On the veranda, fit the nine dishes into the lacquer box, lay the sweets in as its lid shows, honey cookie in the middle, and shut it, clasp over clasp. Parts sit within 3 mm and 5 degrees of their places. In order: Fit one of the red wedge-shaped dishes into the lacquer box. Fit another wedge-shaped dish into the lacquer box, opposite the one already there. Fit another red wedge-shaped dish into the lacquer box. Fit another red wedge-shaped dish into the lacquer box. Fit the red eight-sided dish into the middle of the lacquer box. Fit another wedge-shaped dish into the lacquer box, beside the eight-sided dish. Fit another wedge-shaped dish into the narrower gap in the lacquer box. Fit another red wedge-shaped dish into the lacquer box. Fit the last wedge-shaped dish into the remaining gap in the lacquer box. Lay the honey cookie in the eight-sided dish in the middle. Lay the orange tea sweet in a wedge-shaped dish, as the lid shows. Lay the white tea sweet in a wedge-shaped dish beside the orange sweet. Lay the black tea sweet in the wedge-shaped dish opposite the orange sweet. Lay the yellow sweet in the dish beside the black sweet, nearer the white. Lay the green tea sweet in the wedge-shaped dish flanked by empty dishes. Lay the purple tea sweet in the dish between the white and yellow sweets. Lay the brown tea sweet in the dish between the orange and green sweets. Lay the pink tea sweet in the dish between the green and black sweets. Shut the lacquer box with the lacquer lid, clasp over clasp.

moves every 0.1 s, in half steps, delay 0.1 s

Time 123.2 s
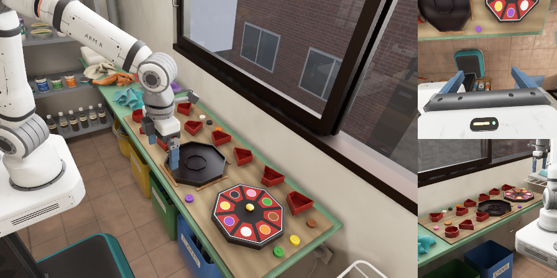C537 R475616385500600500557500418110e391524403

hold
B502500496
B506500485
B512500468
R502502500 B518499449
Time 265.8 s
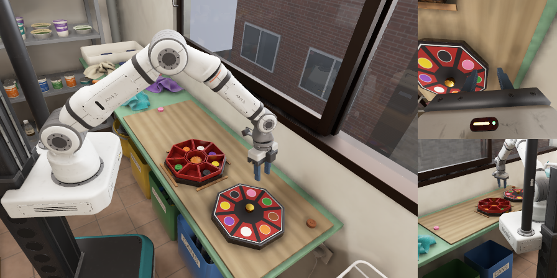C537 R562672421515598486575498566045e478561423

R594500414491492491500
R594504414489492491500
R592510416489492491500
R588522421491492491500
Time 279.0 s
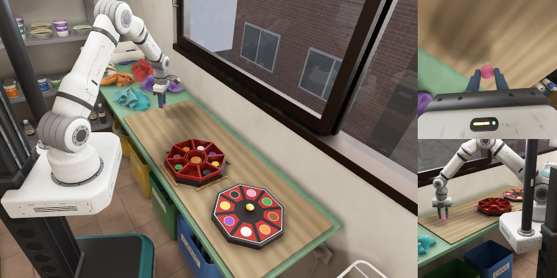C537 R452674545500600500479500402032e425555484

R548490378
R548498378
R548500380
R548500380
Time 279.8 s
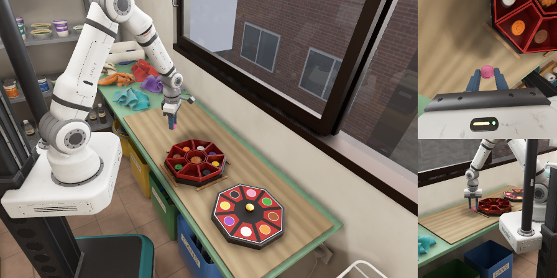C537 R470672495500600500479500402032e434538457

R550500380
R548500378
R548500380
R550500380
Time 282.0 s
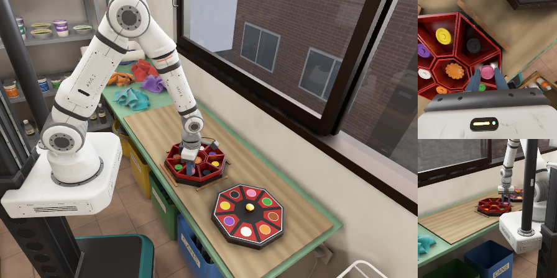C537 R493681436499600499479499402032e454539427

R500520500
R500512500
hold
hold
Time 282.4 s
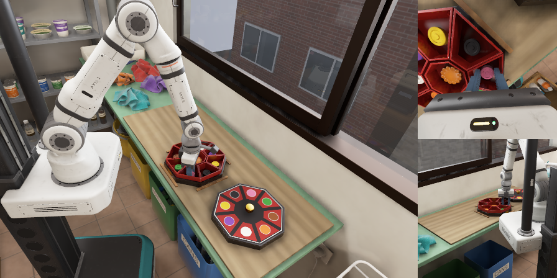C537 R493686436500600499479499402032e457542428

hold
R500500500500500500503
hold
hold
hold
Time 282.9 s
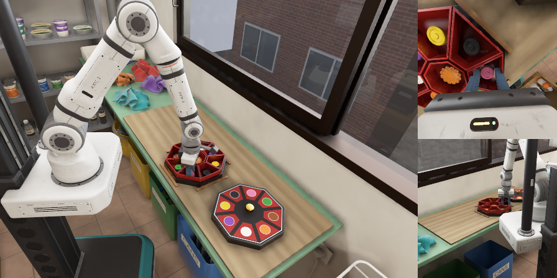C537 R493686436500600499479499402035e457542428

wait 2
R500482500
R500464500
R500444500
R500436500
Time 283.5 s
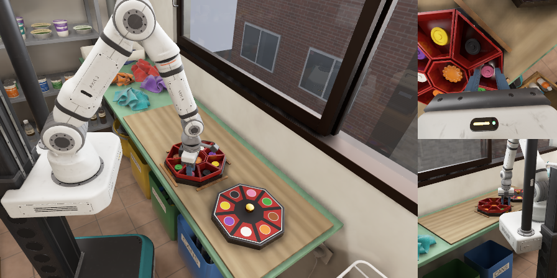C537 R493682436500600499479499402035e455540428

R504448498
R511468491500502500510
R534488474500504500500
R558498454500506500500
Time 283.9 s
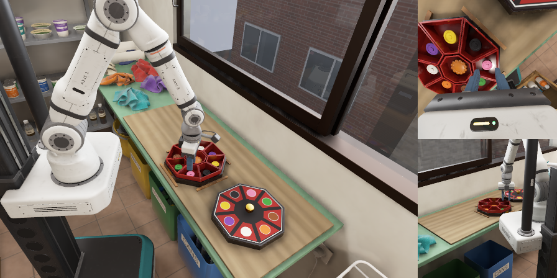C537 R493672435500600499478499402035e447534425

R582502435500508500500
R597500426500510500500
R600500421500512500500
R600500421500512500500
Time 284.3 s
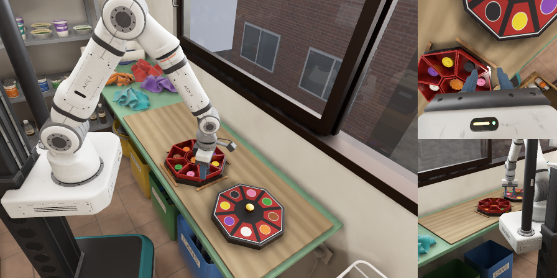C537 R509672423500600500473500404045e454538419

R600500421500512500500
R600500421498510500500
R597504424498510498500
R589510429500510498500
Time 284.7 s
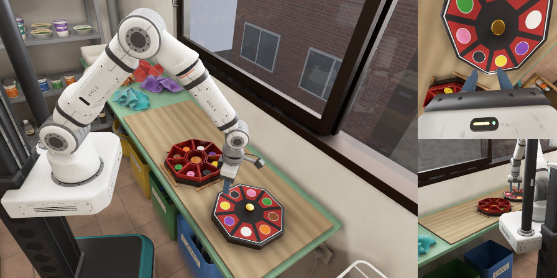C537 R529672406499600500465500406045e465547410

R571514444500508498500
R548514463
R524510483
R507506493500502500500
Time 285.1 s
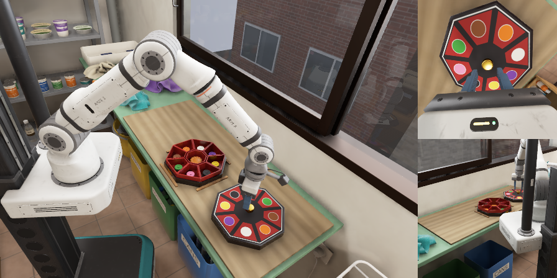C537 R544674394499600500460500408045e474556404

hold
R500500500
hold
hold
hold
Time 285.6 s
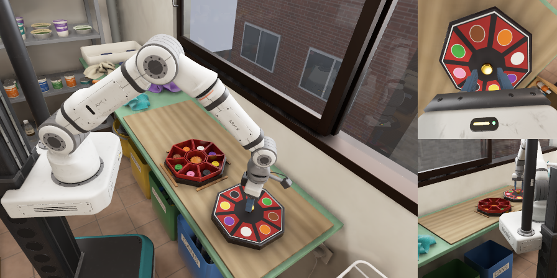C537 R545675393499600500460500409045e475557404

R500510500
R500520500
R500528502
R498530502500500498460
R498526500500500498460
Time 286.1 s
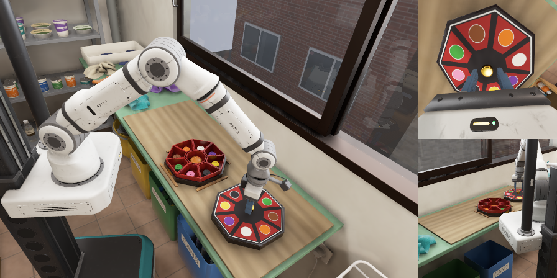C537 R545678393499600500460500409045e476559404

R500516500500500500460
R502506500500500500461
hold
hold
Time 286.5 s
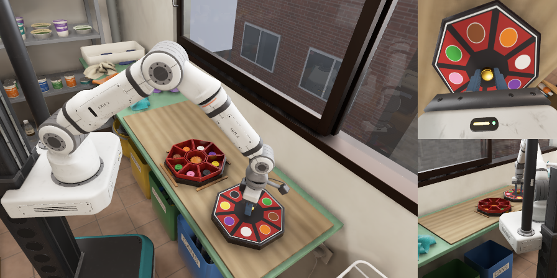C537 R545682394500600500460500409030e478561403

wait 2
R498486502500498500500
R496468504500494500500
R489442513500478500500
R480424524500462500500
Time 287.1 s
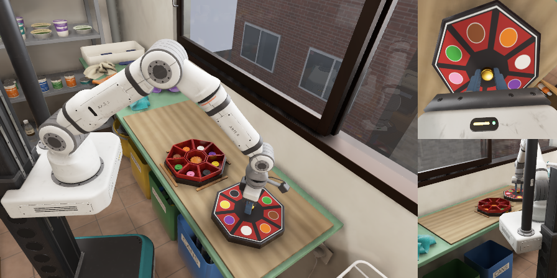C537 R545680394500600500461500408029e476559404

R472430537500448500500
R466448544500438500500
R463472546500434500500
R463488548500434500500
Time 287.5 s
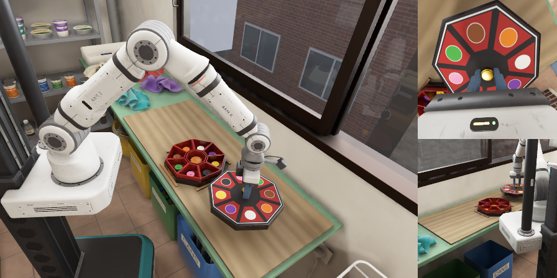C537 R540667401500600500495500400029e468550408

R463496546500434500500
R463498546500432500500
R463498546500432500500
R463498548500432500500
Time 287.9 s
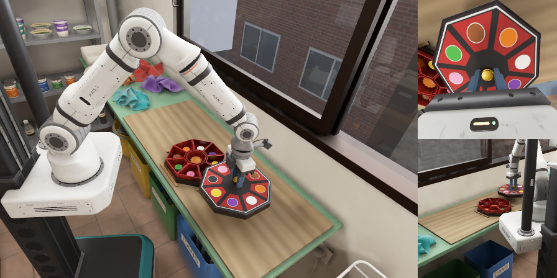C537 R531666412500600500548500412029e462544414

R464498546500432502500
R464498546500432502500
R463498546500434500500
R463496546500434500500
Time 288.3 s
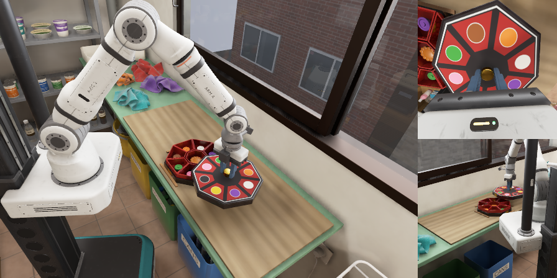C537 R525666420499600500580500441029e459542417

R461496546500432500500
R463498546500432500500
R463498546500434500500
R463498546500434500500
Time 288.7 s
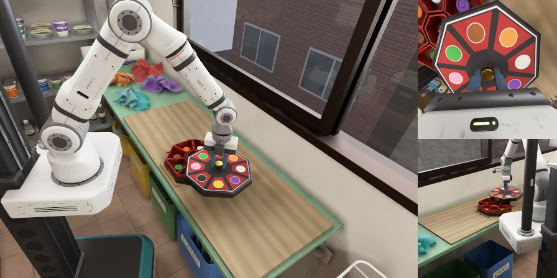C537 R517666430500600499599500485029e455539422

R463498546500432500500
R462498544500432500500
R462498544500432502500
R463498546500434502500
